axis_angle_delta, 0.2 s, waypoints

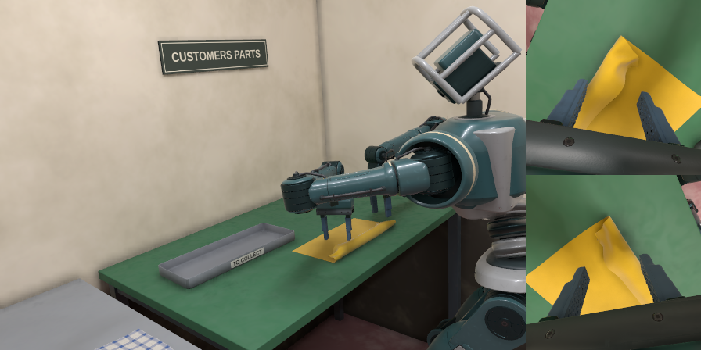R 386 -143 66, -5 -3 -100, -92 39 3, 63. L 393 128 65, -6 5 -100, 94 35 -4, 62. Base. Camera -351 1195 571, 68 -70 -22, -73 -68 -10

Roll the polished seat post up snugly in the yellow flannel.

right position: -1.1 1.3 -0.8; rotation: -0.05 -0.71 0.70 18.1
left position: -1.2 -2.3 -0.8; rotation: 0.00 -0.70 -0.71 18.3
base: 0.0 0.0 0.0
